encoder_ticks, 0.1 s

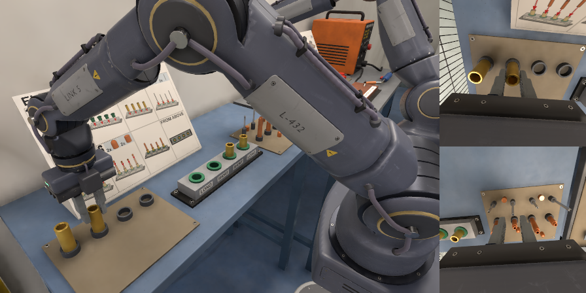R joints -10 38 -7 77 -17 67 11, 549 -206 142, 0 0 -100, 0 -100 0, 26. L joints 23 40 2 73 -23 61 -12, 529 429 60, 0 0 -100, 0 -100 0, 25. Torso joints 528. Base. Camera 73 574 448, 55 -67 -50, -77 -64 0
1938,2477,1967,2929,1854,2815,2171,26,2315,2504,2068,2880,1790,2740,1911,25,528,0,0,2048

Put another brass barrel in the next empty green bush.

1938,2477,1967,2930,1854,2814,2171,26,2312,2495,2069,2876,1792,2753,1909,11,528,0,0,2048
